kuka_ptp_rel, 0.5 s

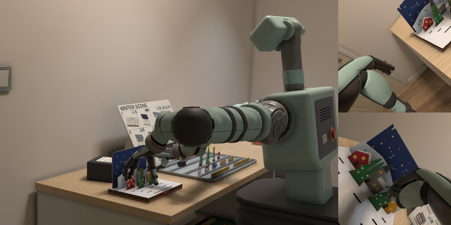R joints 83 24 -86 102 49 -111 129, 532 30 71, 41 -12 -90, 91 13 40, 5, tips 18 46 100, 18 63 107, 4 63 106. L joints 19 94 -17 140 74 -75 86, 403 311 124, -1 0 -100, -100 0 1, 81, tips 13 10 103, 18 -89 104, 3 -90 105. Torso joints 214. Base. Camera -370 1470 508, 51 -85 -13, -86 -51 4

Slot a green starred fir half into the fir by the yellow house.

R: PTP_REL {A1 1.01, A2 0.82, A3 2.25, A4 1.64, A5 2.53, A6 -1.97, A7 -0.81}
R: GRIP(8.9)
R: SET_thumb({thumb_x -1.1, thumb_y -0.3, thumb_z -0.3})
R: SET_index({index_x 0.4, index_y 4.0, index_z 0.0})
R: SET_middle({middle_x 0.0, middle_y 1.3, middle_z 0.0})
